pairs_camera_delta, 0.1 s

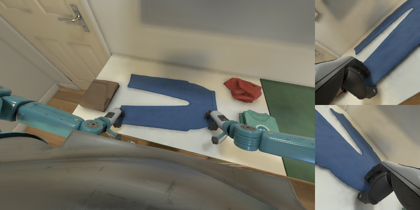R 280 98 576, 0 42 91, -6 -90 42, 41, tips 15 19 124, 21 75 125, 4 75 125. L -202 85 583, 1 42 91, -13 90 -42, 40, tips 15 -20 124, 21 -75 125, 4 -74 125. Base. Head 12 62. Camera 571, 0 -47 -88

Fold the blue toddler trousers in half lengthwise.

R: position x=+0 y=+1 z=+3 grip=-1 thumb thumb_x=+0 thumb_y=+0 thumb_z=+0 index index_x=+0 index_y=+0 index_z=+0 middle middle_x=+0 middle_y=-1 middle_z=+1 | L: position x=+0 y=+1 z=+3 grip=+1 thumb thumb_x=+0 thumb_y=+0 thumb_z=+0 index index_x=+0 index_y=+0 index_z=+0 | base forward=+0 left=+0 turn_left=+0.0
